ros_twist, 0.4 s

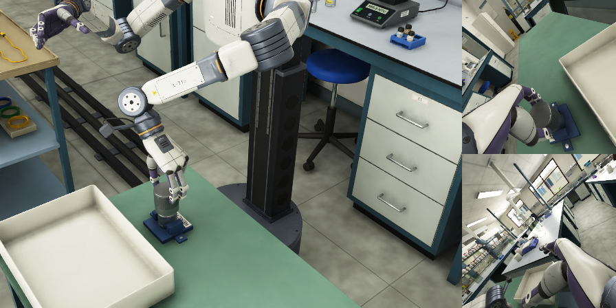R 613 -58 1171, 10 98 -15, 99 -9 8, 96, tips 15 -12 123, 21 106 124, 4 106 125, -13 107 122, -28 104 102. L 588 371 915, 0 0 -100, 15 -99 0, 50, tips 15 -15 124, 24 -79 126, 5 -79 125, -10 -43 56, -22 -42 51. Camera 1098 1234 1710, -52 -64 -57, -78 62 2

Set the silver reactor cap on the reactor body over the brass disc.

right_twist: {linear: {x: 0.000, y: 0.000, z: 0.000}, angular: {x: 0.00, y: 0.00, z: 0.00}}
right_gripper: {position: 0.096}
right_thumb: {thumb_x: 0.000, thumb_y: 0.000, thumb_z: 0.000}
right_index: {index_x: 0.000, index_y: 0.000, index_z: 0.000}
right_middle: {middle_x: 0.000, middle_y: 0.000, middle_z: 0.000}
right_ring: {ring_x: 0.000, ring_y: 0.000, ring_z: 0.000}
right_little: {little_x: 0.000, little_y: 0.000, little_z: 0.000}
left_twist: {linear: {x: 0.002, y: -0.001, z: -0.001}, angular: {x: 0.00, y: 0.01, z: -1.96}}
left_gripper: {position: 0.035}
left_thumb: {thumb_x: 0.000, thumb_y: 0.000, thumb_z: 0.000}
left_index: {index_x: 0.000, index_y: 0.000, index_z: 0.000}
left_middle: {middle_x: 0.000, middle_y: 0.000, middle_z: 0.000}
left_ring: {ring_x: 0.000, ring_y: 0.000, ring_z: 0.000}
left_little: {little_x: 0.000, little_y: 0.000, little_z: 0.000}
